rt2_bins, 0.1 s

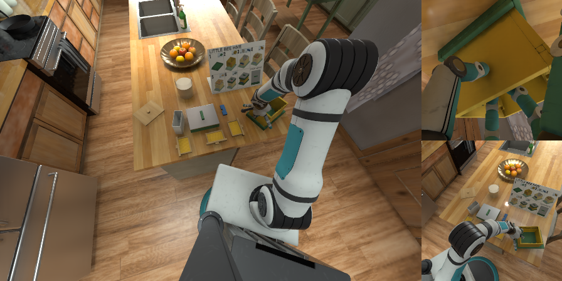R 615 50 117, 41 -24 -88, 74 -48 47, 23, tips 0 -19 146, 110 -36 132, 12 16 146, -11 16 147, -112 -36 130. Base. Camera 1 205 859, 40 12 -91, 29 -96 0

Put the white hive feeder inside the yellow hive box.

0 128 128 137 128 128 128 217 128 128 128 128 128 128 128 128 128 128 128 128 128 128 128 128 128 128
